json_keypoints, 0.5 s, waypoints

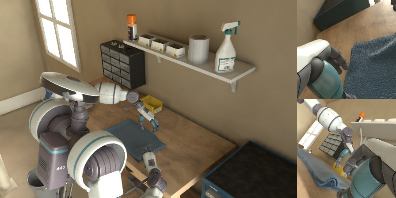R 470 10 61, 45 65 -61, 34 51 79, 45, tips 22 25 154, 30 91 155, 6 91 155. L 670 220 70, 1 0 -100, -37 93 -1, 67, tips 21 -14 153, 30 -102 154, 6 -101 154. Camera -391 -1008 1255, 57 65 -50, 74 -67 -3
{"right": {"points": [416.9, -68.6, 134.8, 459.4, -6.7, 35.7, 481.4, 26.5, 87.2], "thumb": [21.9, 25.3, 153.7], "index": [29.9, 90.7, 154.6], "middle": [6.1, 90.8, 154.5]}, "left": {"points": [668.2, 220.4, 190.4, 653.8, 260.5, 70.1, 685.7, 179.7, 70.7], "thumb": [21.4, -14.0, 153.1], "index": [29.9, -101.6, 154.4], "middle": [5.8, -101.0, 154.3]}}

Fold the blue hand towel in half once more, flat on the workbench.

{"right": {"points": [416.6, -68.6, 134.5, 458.9, -6.9, 35.2, 481.1, 26.5, 87.0], "thumb": [21.7, 25.4, 153.8], "index": [29.9, 90.7, 154.5], "middle": [6.0, 91.2, 154.6]}, "left": {"points": [632.9, 199.2, 200.7, 605.7, 232.0, 80.6, 661.4, 167.0, 80.7], "thumb": [21.5, -15.3, 153.1], "index": [29.9, -100.9, 155.0], "middle": [5.8, -101.3, 154.5]}}
